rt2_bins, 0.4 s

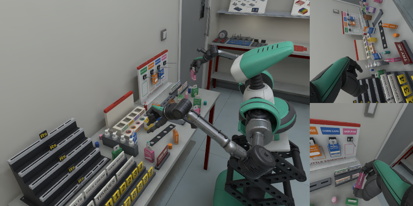R 506 -370 1006, 32 26 -91, 61 -79 -1, 47, tips 16 14 125, 21 76 126, 4 77 125, -12 70 121, -28 72 109. L 536 452 1073, 64 27 -72, -37 93 1, 24, tips 15 -20 124, 15 -74 126, 6 -43 74, -10 -40 66, -22 -39 59. Base. Camera 222 1205 1675, 30 -81 -51, -94 -34 -3

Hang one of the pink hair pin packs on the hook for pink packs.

0 170 106 133 127 127 33 170 128 128 128 128 128 128 128 128 128 128 128 128 128 128 128 128 128 128 128 128 128 191 128 128 128 128 128 128 128 128 128 128 128 128 128 128 128 128 128 128
